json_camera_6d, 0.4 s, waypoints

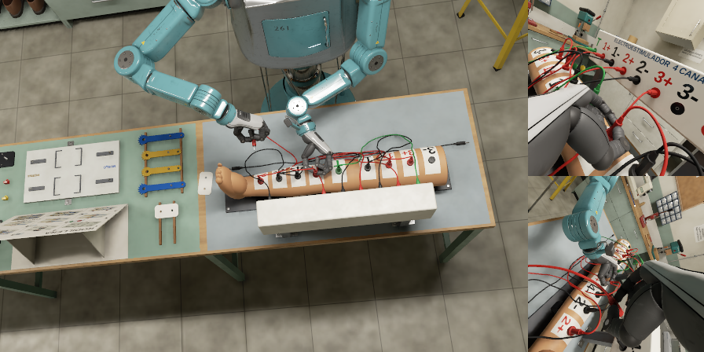R -28 -101 1663, 14 65 74, 99 -11 -10, 1, tips 17 35 107, 18 57 108, 7 44 65. L 159 -2 1746, -20 97 9, -95 -22 23, 0, tips 19 -37 105, 18 -58 108, 7 -44 67. Base. Camera 1808, -13 -31 -94
{"right": {"position": [-0.028, -0.101, 1.663], "rotation": [-0.015, -0.749, 0.662, 0.989, -0.106, -0.098], "gripper": 0.001, "thumb": [0.017, 0.035, 0.107], "index": [0.018, 0.057, 0.108], "middle": [0.007, 0.044, 0.065]}, "left": {"position": [0.159, -0.002, 1.746], "rotation": [-0.239, 0.037, -0.970, -0.949, -0.219, 0.225], "gripper": 0.000, "thumb": [0.019, -0.037, 0.105], "index": [0.018, -0.058, 0.108], "middle": [0.007, -0.044, 0.067]}, "base": [0.000, 0.000, 0.000]}

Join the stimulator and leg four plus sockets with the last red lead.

{"right": {"position": [-0.028, -0.100, 1.663], "rotation": [-0.015, -0.749, 0.662, 0.989, -0.106, -0.098], "gripper": 0.000, "thumb": [0.017, 0.038, 0.106], "index": [0.019, 0.054, 0.106], "middle": [0.007, 0.044, 0.065]}, "left": {"position": [0.161, -0.006, 1.749], "rotation": [-0.238, 0.040, -0.971, -0.950, -0.218, 0.224], "gripper": 0.014, "thumb": [0.017, -0.028, 0.106], "index": [0.017, -0.067, 0.107], "middle": [0.007, -0.044, 0.075]}, "base": [0.000, 0.000, 0.000]}
